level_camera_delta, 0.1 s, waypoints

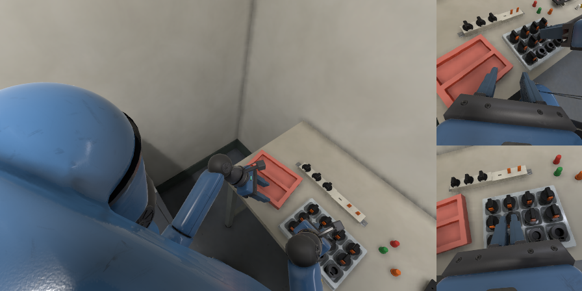R 337 734 190, 57 71 41, 59 0 -81, 11. L 168 706 314, 73 68 -8, -11 0 -99, 49. Base. Camera 1603, 0 80 59, 100 0 0

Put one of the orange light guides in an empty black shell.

R474507477500500501497 L500500500501501499500 B500500500
